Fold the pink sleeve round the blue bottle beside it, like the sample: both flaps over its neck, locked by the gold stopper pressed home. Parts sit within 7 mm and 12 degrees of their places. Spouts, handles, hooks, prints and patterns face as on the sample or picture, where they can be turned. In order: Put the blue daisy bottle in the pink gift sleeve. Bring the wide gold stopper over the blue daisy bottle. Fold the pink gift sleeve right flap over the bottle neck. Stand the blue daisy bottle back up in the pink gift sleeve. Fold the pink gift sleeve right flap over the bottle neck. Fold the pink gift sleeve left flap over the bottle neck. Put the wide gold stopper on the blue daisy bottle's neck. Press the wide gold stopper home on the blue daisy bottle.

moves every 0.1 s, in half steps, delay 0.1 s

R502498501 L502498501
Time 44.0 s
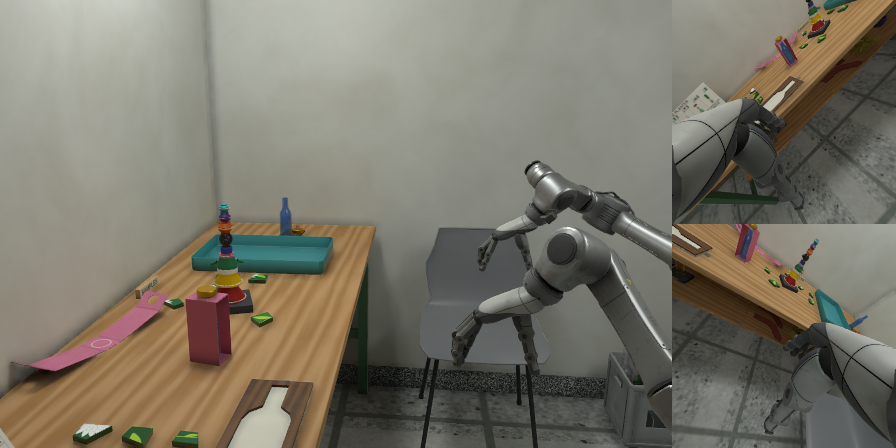C514 R612631644500600500407500537104t509490633i525612635m507613635r489613631e695607693 L569622497500600500593500463104t509510633i525388635m506387635r489387631e629625426

R502496501 L502496501
R502488501e498492499 L504488501e497492503
R504478501e498480499 L504478501e498480501
R504468501e500470500 L504466499e498470501
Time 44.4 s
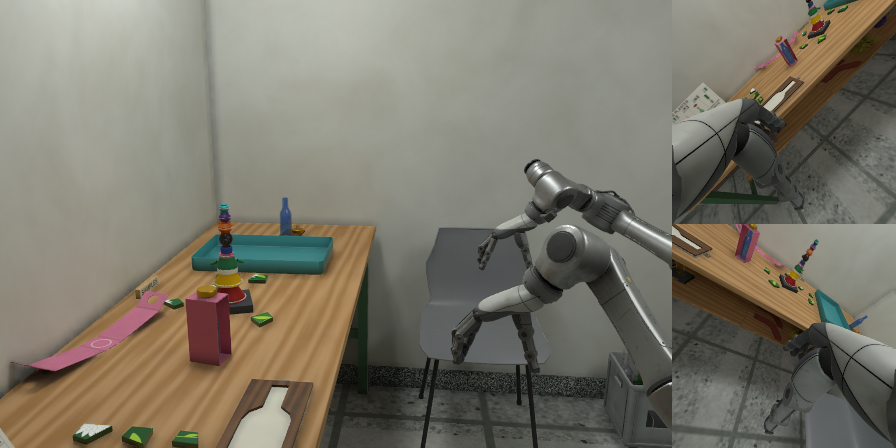C514 R611630644500600500407500537104t509490633i525612635m507613635r489613631e695606693 L569621497500600500593500463104t509510633i525388635m506387635r489387631e629624426

R504460501e498466499 L502458499e495464503
R502452501e496460499 L502450501e495458505
R502446501e496454499 L502446501e494454507
R502448501e496454499 L504448501e495456505
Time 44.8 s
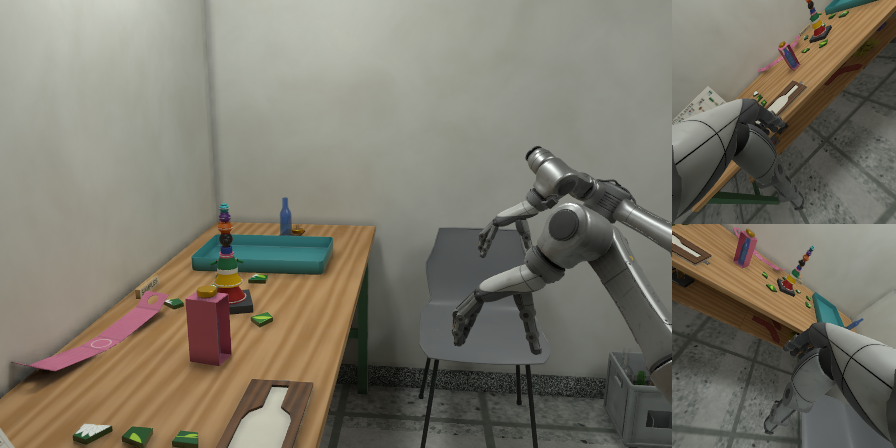C514 R612622644500600500407500537104t509490633i525612635m507613635r489613631e695598693 L569613497500600500593500463104t509510633i525388635m506387635r489387631e629616427

R502452501e498456499 L504450501e497456503
R502458501e498460499 L502456501e498460501
R504458501e498462499 L502458501e498462501
R504460501e498464499 L502460501e498464501
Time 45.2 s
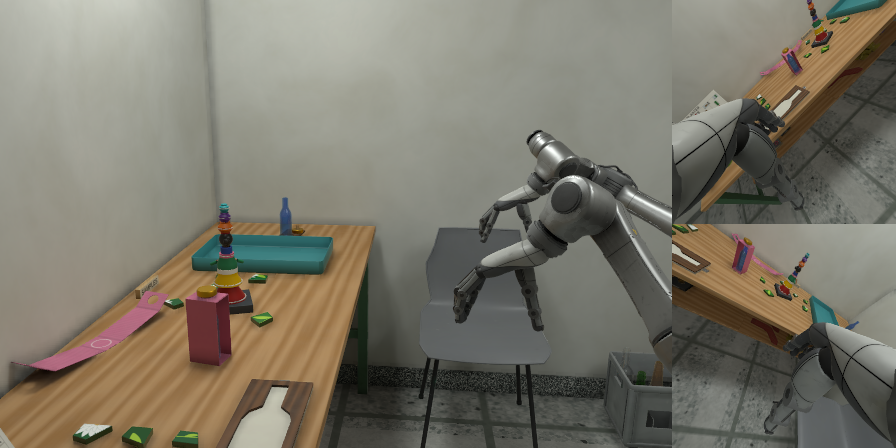C514 R612611644500600500407500537104t509490633i525612635m507613635r489613631e695588693 L569601497500600500593500463104t509510633i525388635m506387635r489387631e628606427

R502462501e498464499 L502460501e497464503
R502462501e498464499 L504462501e497466503
R502460501e498466499 L504462499e497466503
R504464501e498468499 L502464499e497468503
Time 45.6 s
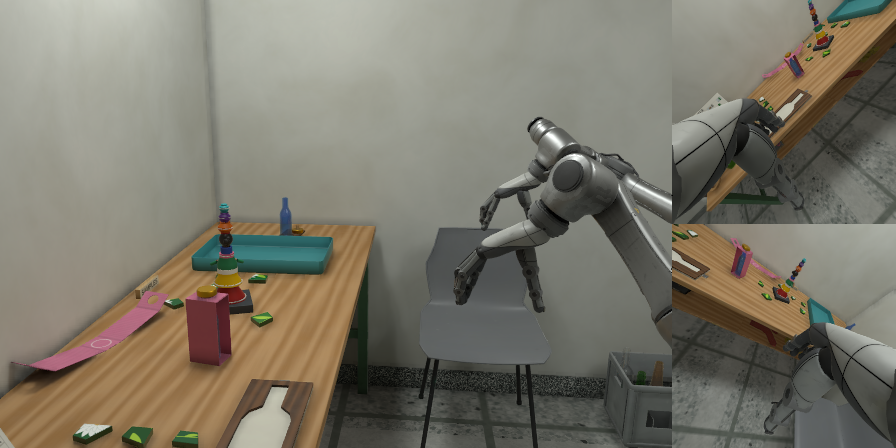C514 R612603644500600500407500537104t509490633i525612635m507613635r489613631e695580693 L569593497500600500593500463104t509510633i525388635m506387635r489387631e628598427

R504468501e498470501 L502466501e497470503
R502464501e498466501 L504462501e497464503
R502458501e496462499 L504458501e497460503
R504460501e498462499 L504458501e497464503
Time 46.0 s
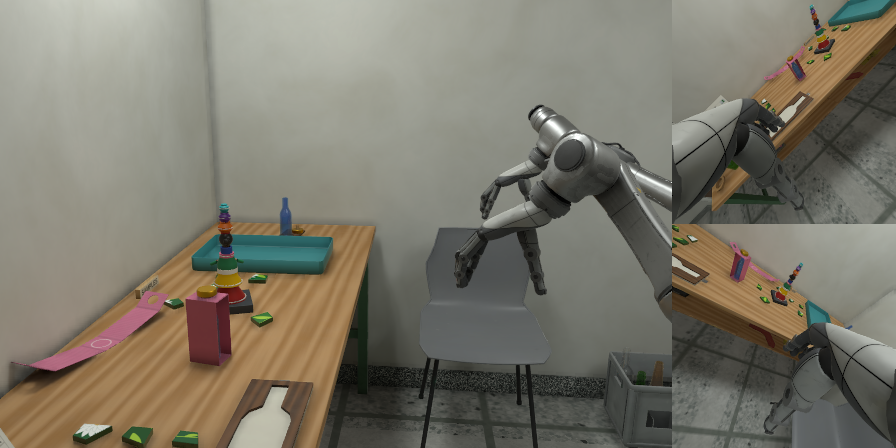C514 R611595644500600500407500537104t509490633i525612635m507613635r489613631e695572693 L569586497500600500593500463104t509510633i525388635m506387635r489387631e629590427

R504460501e498464499 L502460501e495464503
R502460501e496464499 L502460501e497464503
R502462501e496464499 L502460501e497464503
R502462499e498464499 L504460499e497464503
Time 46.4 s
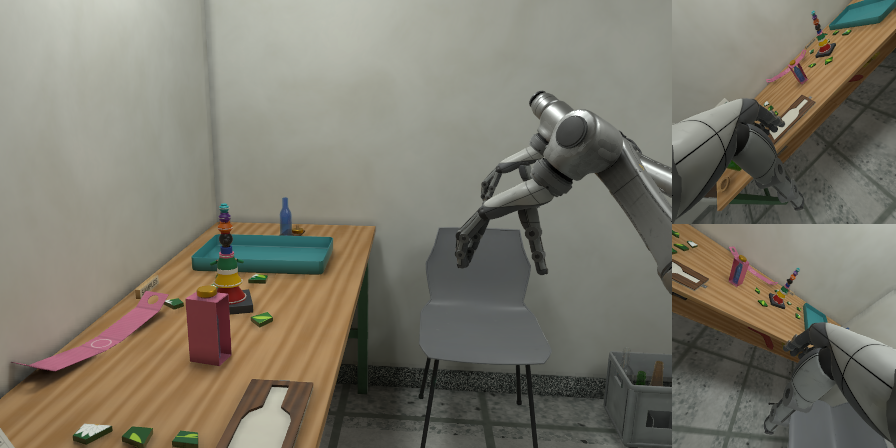C514 R612587644500600500407500537104t509490633i525612635m507613635r489613631e695564693 L569577497500600500593500463104t509510633i525388635m506387635r489387631e629582427

R504464501e498466499 L504464499e497468503
R504464501e498468499 L504464501e495468503
R504464501e496468501 L504464501e495468503
R502466501e498466501 L502466501e498466499
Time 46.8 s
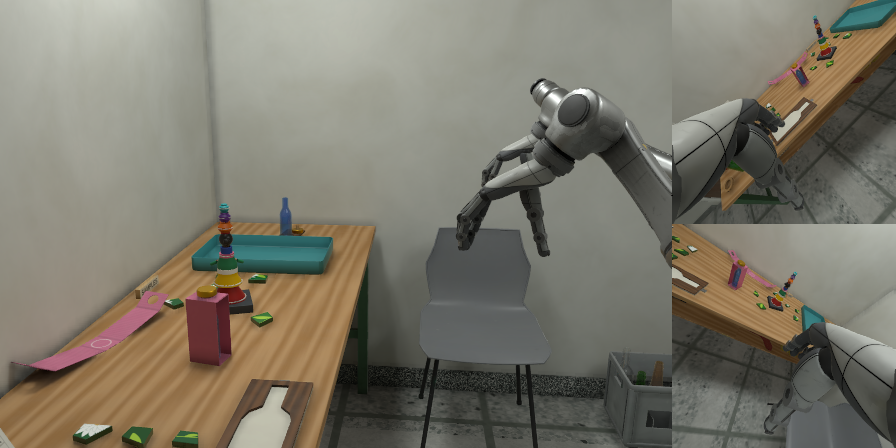C514 R612579644500600500407500537104t509490633i525612635m507613635r489613631e695556693 L569569497500600500593500463104t509510633i525388635m506387635r489387631e629574427

R502474501e498472501 L502474501e500472500
R504484501e498484499 L504484501e498484501
hold
hold
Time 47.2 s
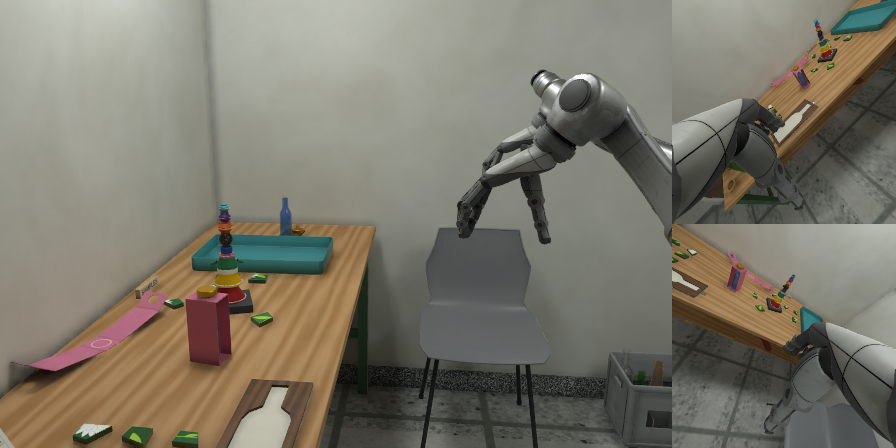C514 R612575644500600500407500537104t509490633i525612635m507613635r489613631e695550693 L569565497500600500593500463104t509510633i525388635m506387635r489387631e629568426

hold
hold
L504496499
B501500499
B504500498
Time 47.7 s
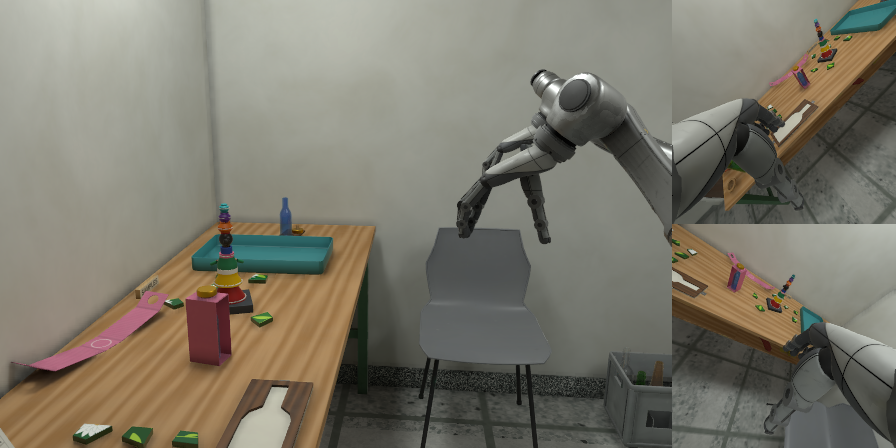C514 R612575644500600500407500537104t509490633i525612635m507613635r489613631e695550693 L569565497500600500593500463104t509510633i525388635m506387635r489387631e629568426

B508501496
R499500502 B512502494
B515502492
B519502490
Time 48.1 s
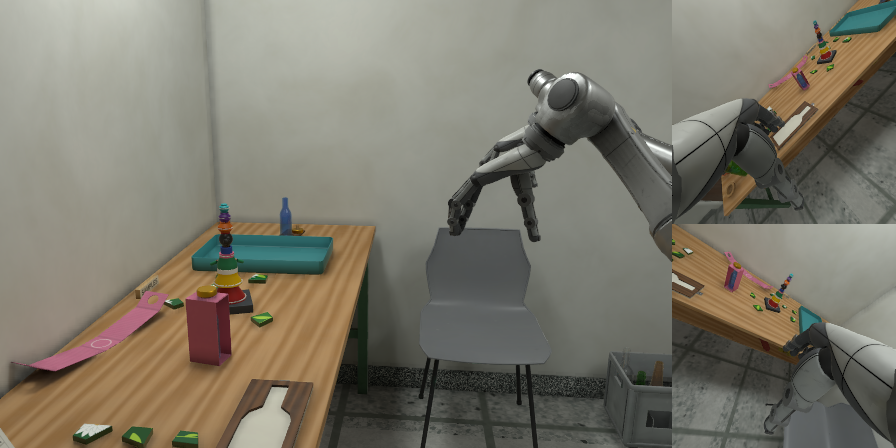C514 R609574647500600500408500539104t509490633i525612635m507613635r489613631e694550694 L565565500500600500592500461104t509510633i525388635m506387635r489387631e625568428

B522502488
B526502486
B529503485
B532504483
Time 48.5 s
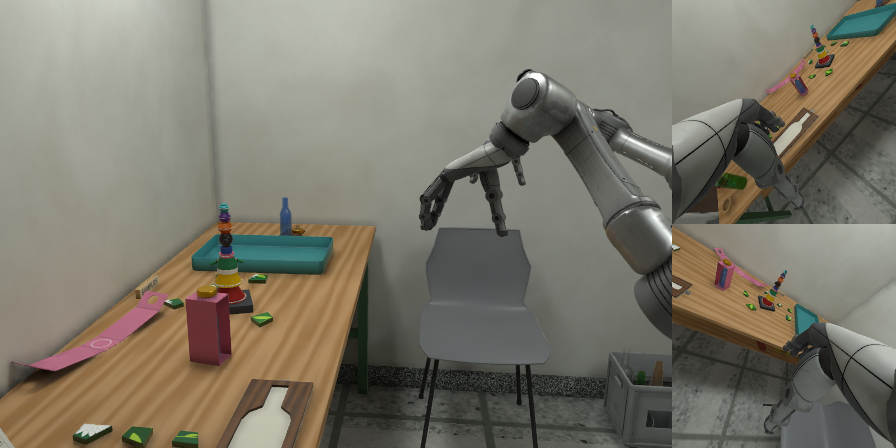C514 R604574655500600500409500542104t509490633i525612635m507613635r489613631e690550698 L553565510500600500591500458104t509510633i525388635m506387635r489387631e612568435

B535504481
B538503480
B541503478
B543504477
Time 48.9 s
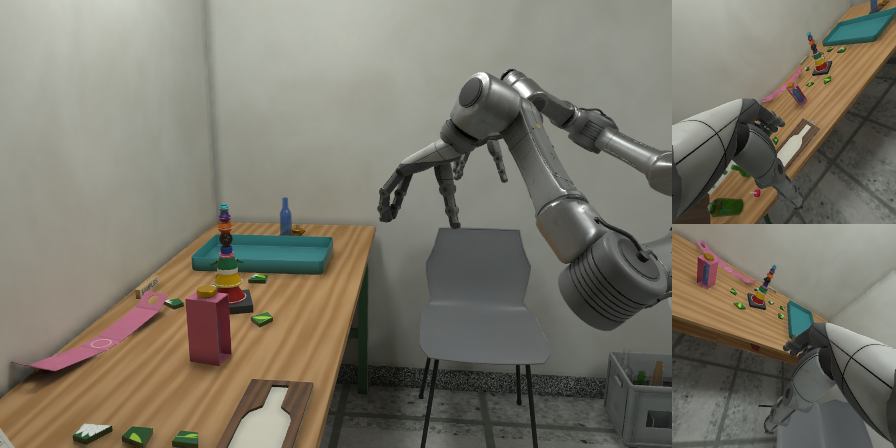C514 R595574666500600500412500547104t509490633i525612635m507613635r489613631e684550705 L536565524500600500588500453104t509510633i525388635m506387635r489387631e591568446

B546505475
B548505474
B551504473
B552504472
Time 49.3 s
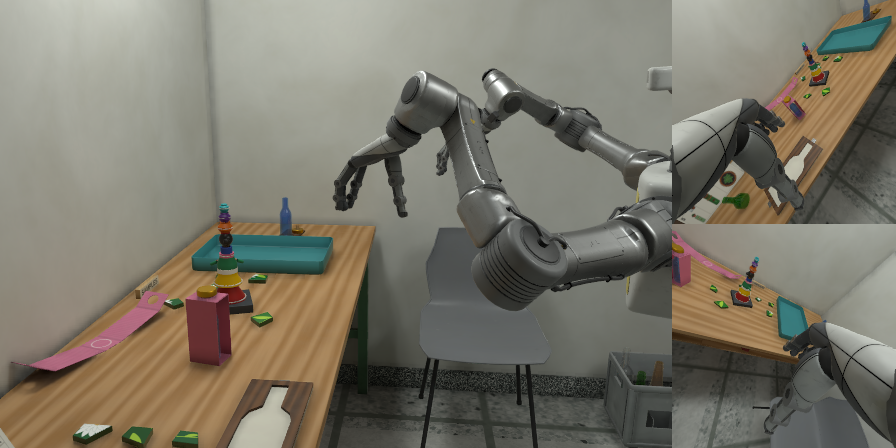C514 R585574682500600500416500554104t509490633i525612635m507613635r489613631e677550714 L516565545500600500584500446104t509510633i525388635m506387635r489387631e566568463

B554505471
B556505470
B558505469
B559505469
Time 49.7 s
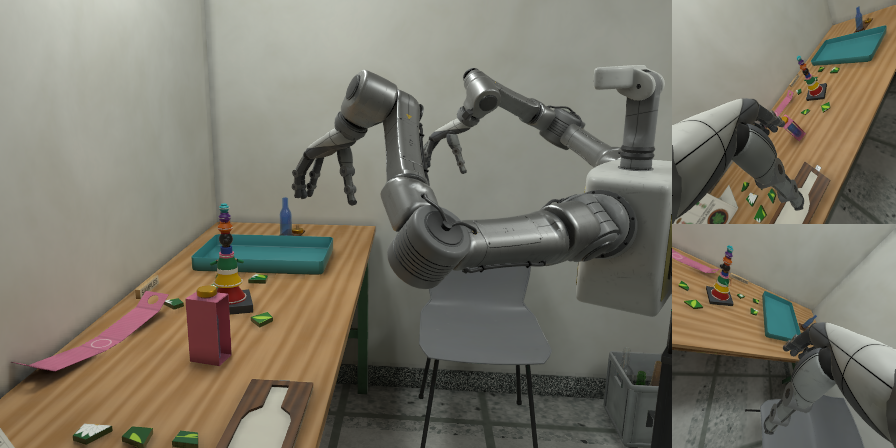C514 R575574702500600500421500561104t509490633i525612635m507613635r489613631e670550725 L495565572500600500579500439104t509510633i525388635m506387635r489387631e537568485

B560505468
B561505468
B561505467
B561505467
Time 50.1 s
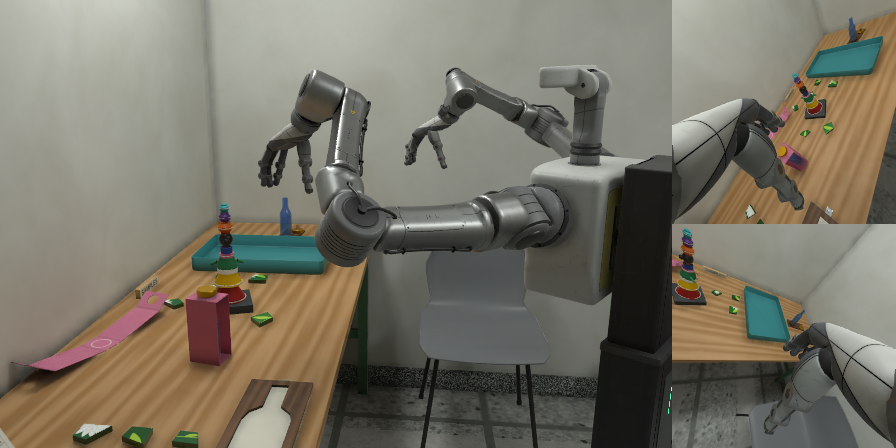C514 R566574725500600500427500568104t509490633i525612635m507613635r489613631e663550739 L473565603500600500573500432104t509510633i525388635m506387635r489387631e507568512

B561506467
B561506467
B562505467
B562505468
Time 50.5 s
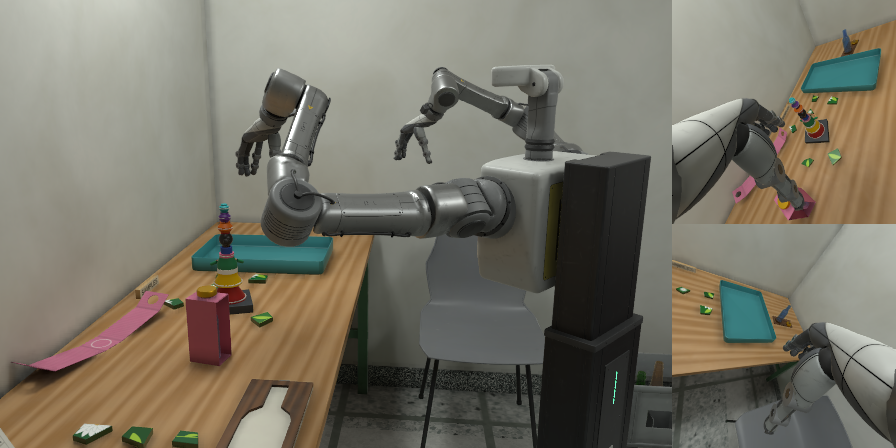C514 R560574749500600500434500575104t509490633i525612635m507613635r489613631e657550753 L455565637500600500566500425104t509510633i525388635m506387635r489387631e480568543

B561505468
B559505468
B558505469
B557505470
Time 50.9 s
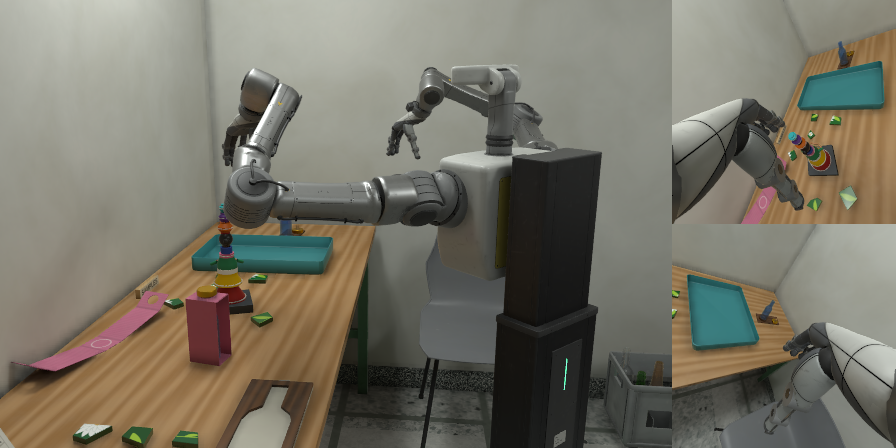C514 R555575773500600500442500581104t509490633i525612635m507613635r489613631e653550768 L440565672500600500558500419104t509510633i525388635m506387635r489387631e456568576

B555505470
B553505471
B551505472
B550504473
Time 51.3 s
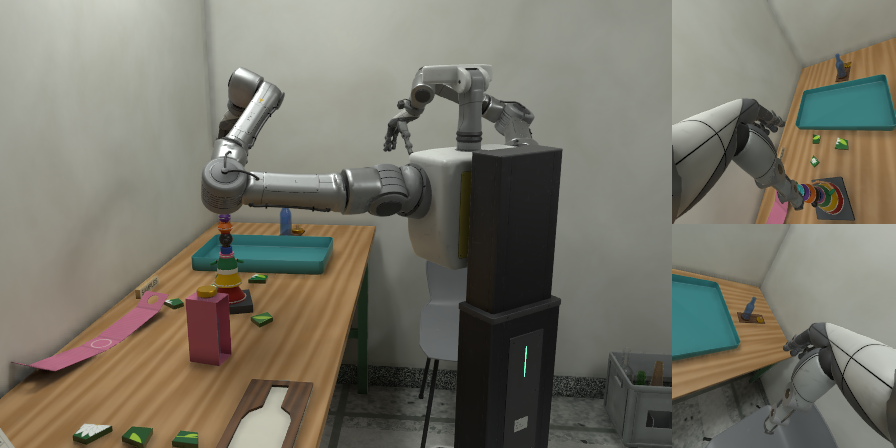C514 R554575795500600500449500586104t509490633i525612635m507613635r489613631e650550781 L430565704500600500551500414104t509510633i525388635m506387635r489387631e437568608

B548504475
B545504476
B543504477
R503498497 B540504479
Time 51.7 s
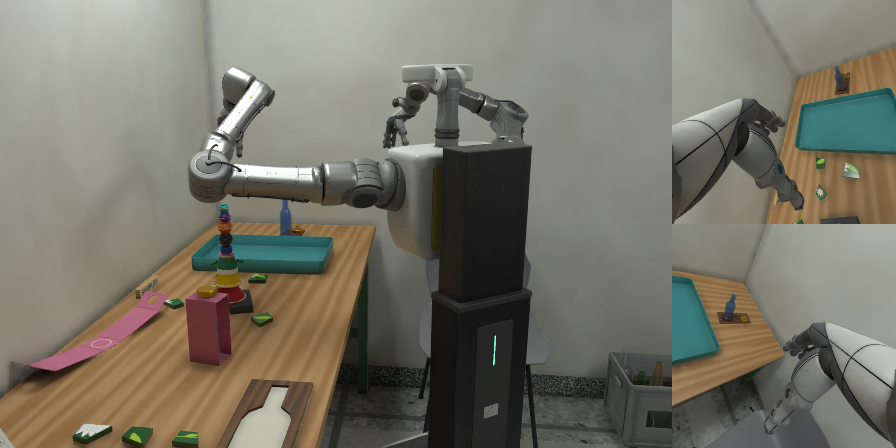C514 R554575812500600500455500589104t509490633i525612635m507613635r489613631e649550793 L424565730500600500545500411104t509510633i525388635m506387635r489387631e423568637

B537504481
B534503482
B531503483
B527503485
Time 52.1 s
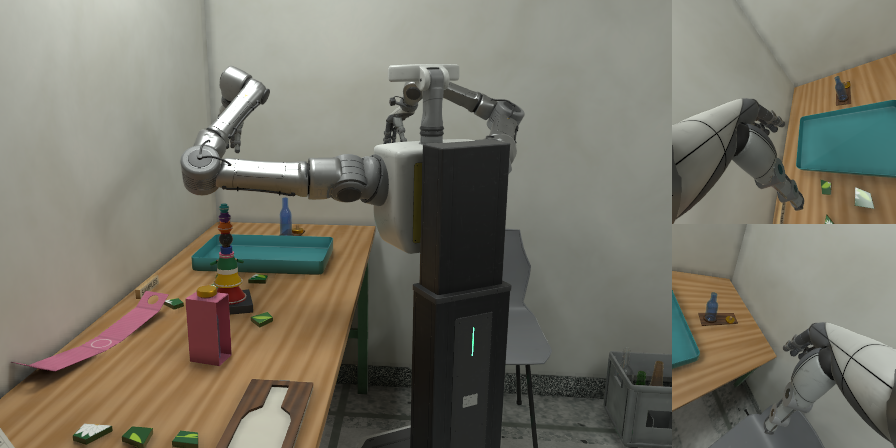C514 R554574829500600500461500592104t509490633i525612635m507613635r489613631e648550803 L420565755500600500539500408104t509510633i525388635m506387635r489387631e413568660

B524503487
B521502489
B517502491
B514501493
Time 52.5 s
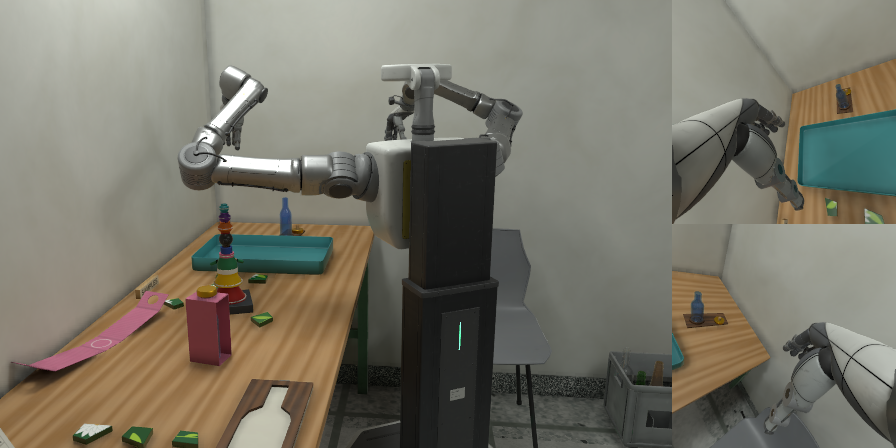C514 R556574838500600500464500593104t509490633i525612635m507613635r489613631e648550809 L418565770500600500535500406104t509510633i525388635m506387635r489387631e408568676

B510501494
B507501496
hold
hold
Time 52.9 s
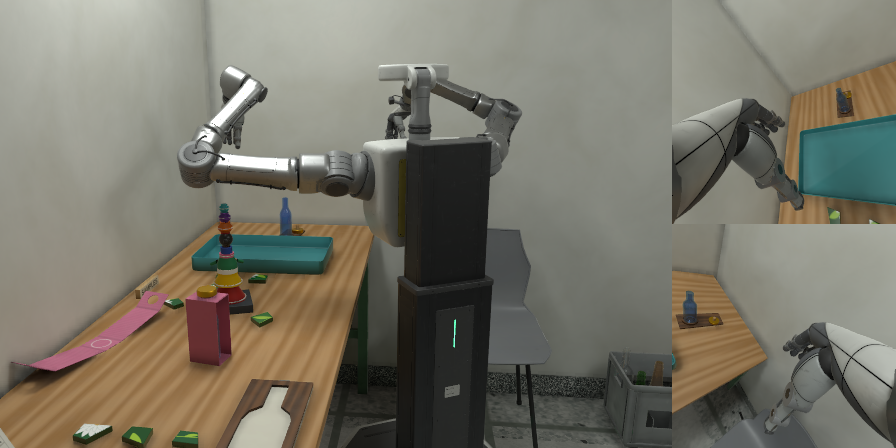C514 R556575842500600500466500594104t509490633i525612635m507613635r489613631e648550812 L418565776500600500534500406104t509510633i525388635m506387635r489387631e405568683

hold
hold
hold
hold
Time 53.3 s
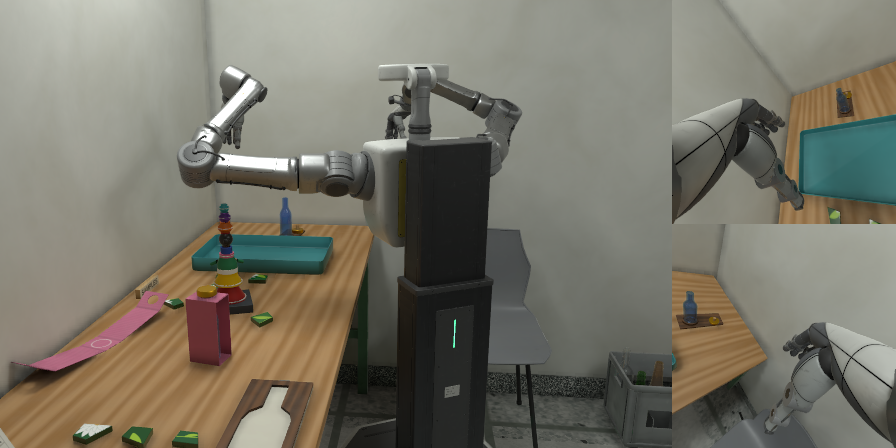C514 R556574842500600500466500594104t509490633i525612635m507613635r489613631e648550812 L418565775500600500534500406104t509510633i525388635m506387635r489387631e405568683

hold
Lr499517501
Lr499546491
Li501500500r500565460
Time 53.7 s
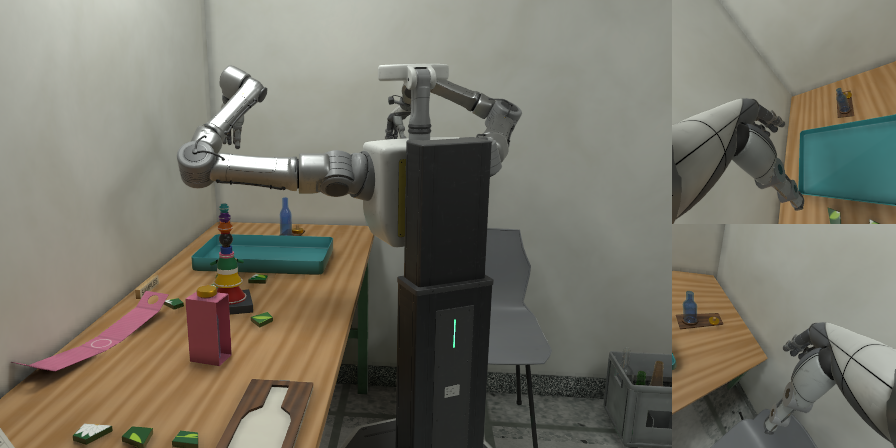C514 R556575842500600500466500594104t509490633i525612635m507613635r489613631e648550812 L418565775500600500534500406104t509510633i525388635m506387635r488399632e405568683

Lr501547444
Lr502518455
hold
Lr500500494
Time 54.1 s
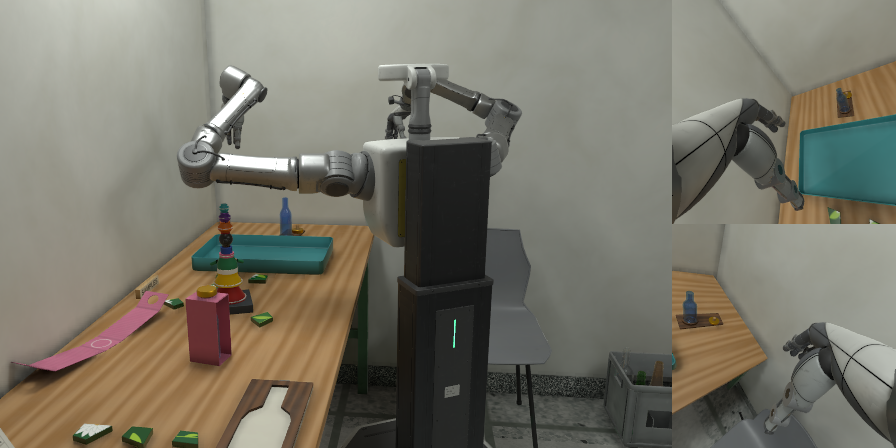C514 R556574842500600500466500594104t509490633i525612635m507613635r489613631e648550812 L418565775500600500534500406104t509510633i526388635m506387635r489457575e405568683

Lr500500498
hold
Rr499483501
Rr499454491
Ri501500500r500435460
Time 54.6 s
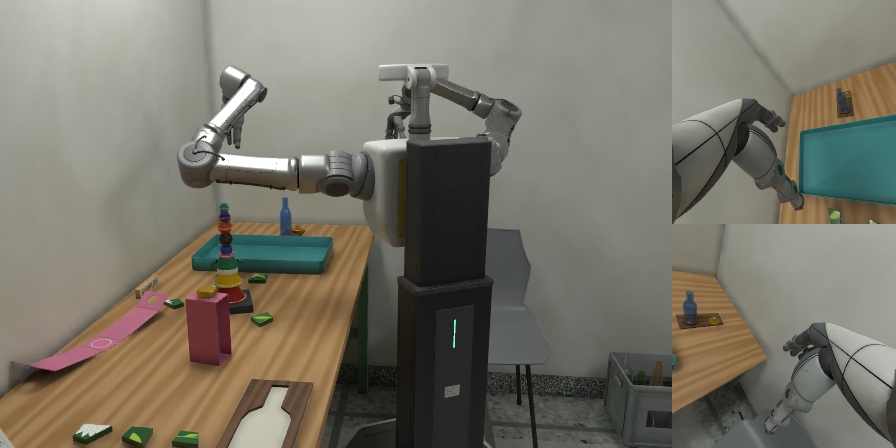C514 R556574842500600500466500594104t509490633i525612635m507613635r488608632e648550812 L418565775500600500534500406104t509510633i526388635m506387635r489456572e405568683

Rr501454443
Rr502482455
hold
Rr500500494
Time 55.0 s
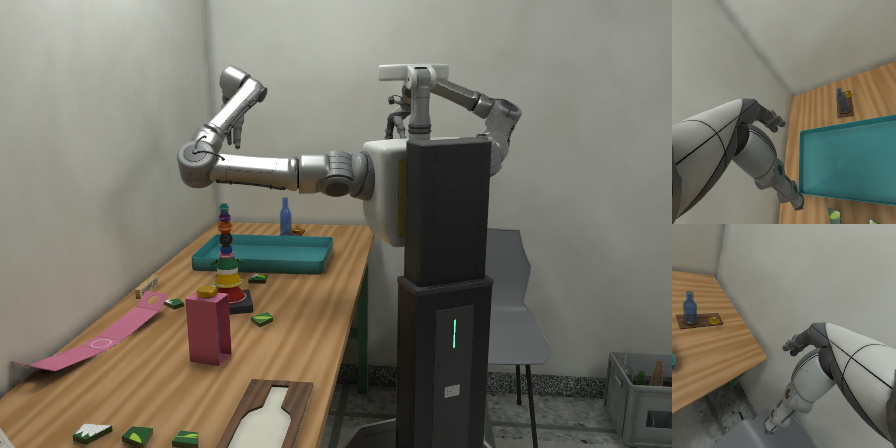C514 R556574842500600500466500594104t509490633i526612635m507613635r489543577e648550812 L418565775500600500534500406104t509510633i526388635m506387635r489456572e405568683

Rt500503501i500499501m500499500r500500498
R484506506493502502500t501506501i500495501m500496500
R460514518486506506500t501509501i500492501m500492500
R433524531478510510500t502510500i500492499m500490500
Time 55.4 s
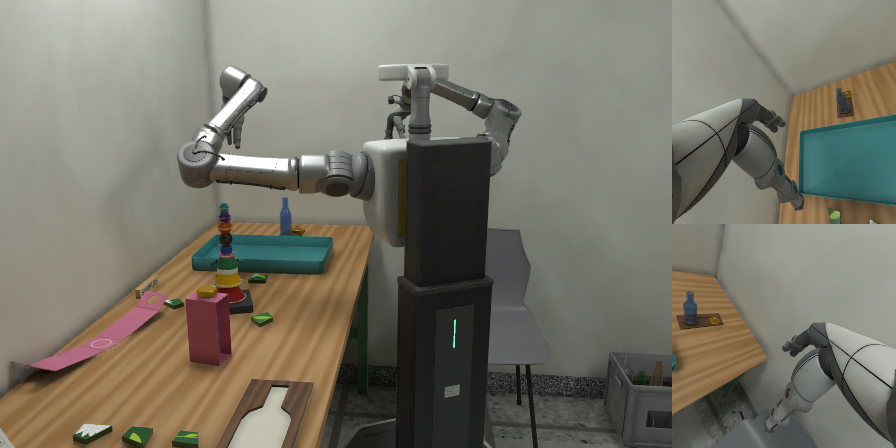C514 R555575842500600498466502594101t509493634i526609636m507611635r489543572e647550813 L418565775500600500534500406104t509510633i526388635m506387635r489456572e405568683

R415532536475512514500t502509500i500497498m500490500
R407538536475512516500t501508500i500498498m500490500
R407540534477512516500t500503500i500499499m500495500
R408542530481514517500t500502500i500496500m500496500
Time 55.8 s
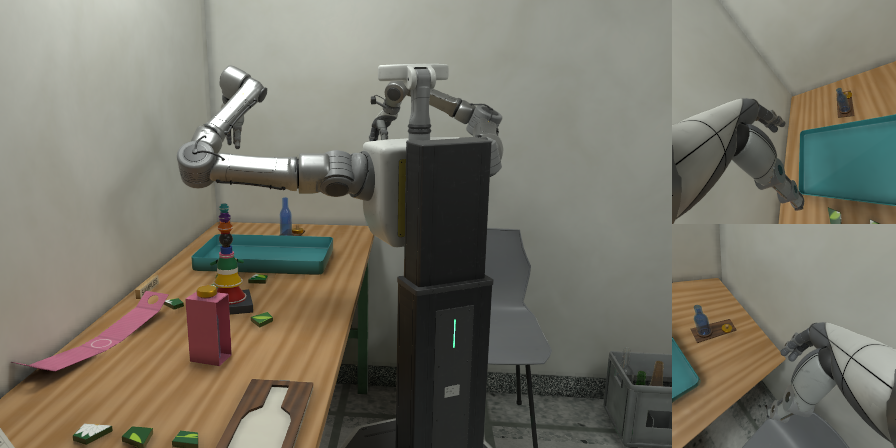C514 R537581849490598480473516595078t511505634i525600636m506598635r489543572e631556819 L418565776500600500534500406104t509510633i526388635m506387635r489456572e405568683

R409544528484514518500i500496500
R410546524489514518500i500499500m500499500
R410550522493514517500t500509499i500496500m500495499r500500498
R412552519498516516500t500500499i500498500m501500500r500500499
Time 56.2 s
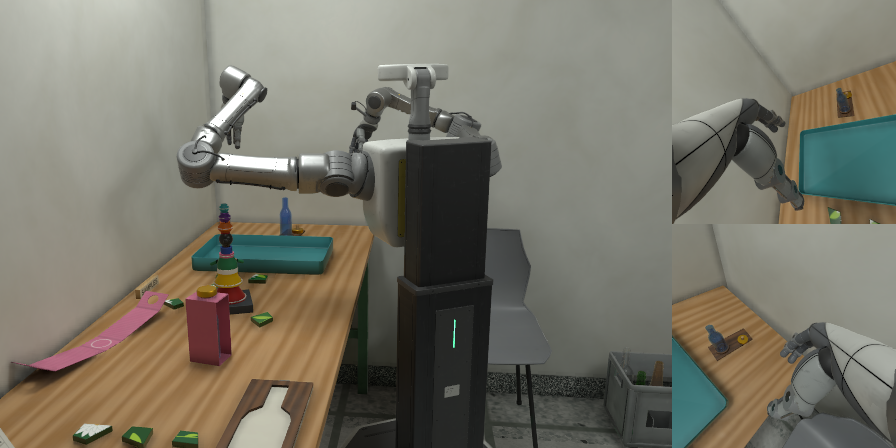C514 R517591855477592469480527594072t511507634i525596636m506594635r489543572e614563822 L418565775500600500534500406104t509510633i526388635m506387635r489456572e405568683

R412554517502516515500t500498500m500501500r500500501
R413556513506516516500r500500501
R414558509508518517500m500501500
R416562503512518516500
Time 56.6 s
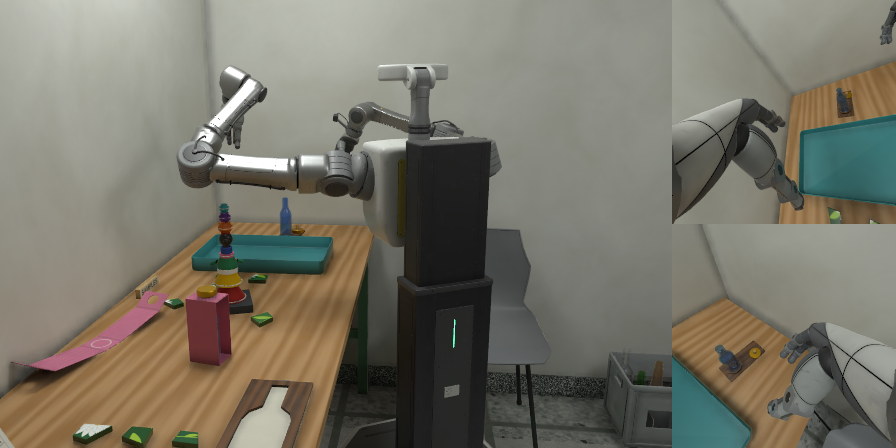C514 R499601859466589470486526595070t512508634i525594636m507594635r489543571e600570822 L418565775500600500534500406104t509510633i526388635m506387635r489456572e405568683

R416564501517518513500
R418564497523520513500e430540482
R419566494525520513500e431538478
R430560491526518511500e434530477
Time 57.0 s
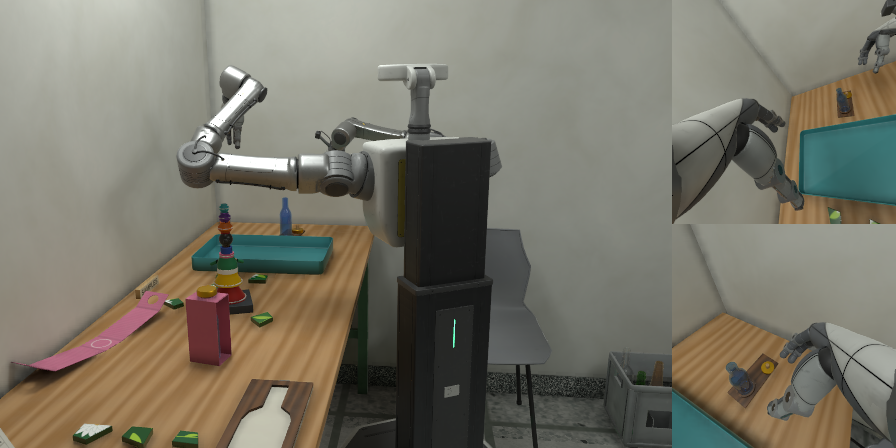C514 R478617861453587486498515599071t511507634i525594636m507594635r489543571e586577819 L418565775500600500534500406104t509510633i526388635m506387635r489456572e405568683

R446548491523516508500
R471526494515510506500
R490508497
hold
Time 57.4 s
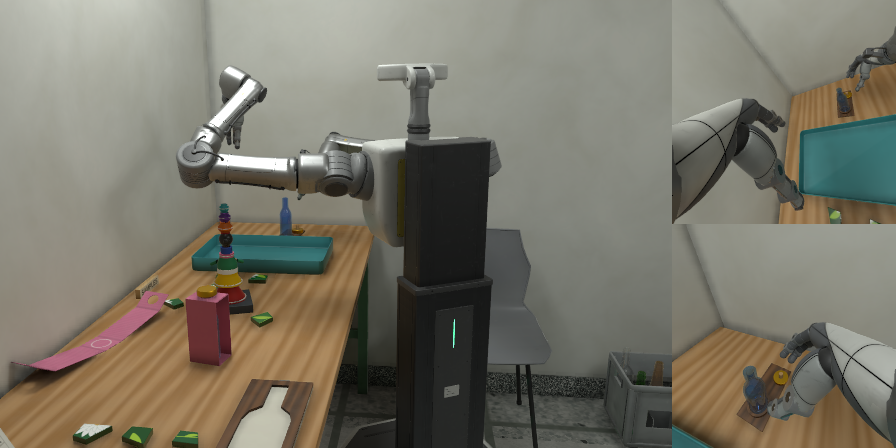C514 R465627861448585504508500600071t511507634i525594636m507594635r489543571e576582815 L418565775500600500534500406104t509510633i526388635m506387635r489456572e405568683

hold
hold
hold
R503496497
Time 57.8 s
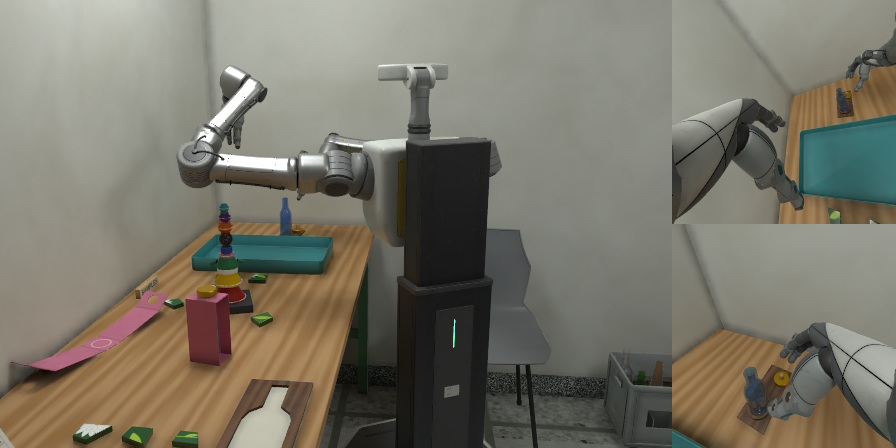C514 R465627861447585505509500600071t511507634i525594636m507594635r489543571e576582815 L418565775500600500534500406104t509510633i526388635m506387635r489456572e405568683

hold
R505496497
hold
hold
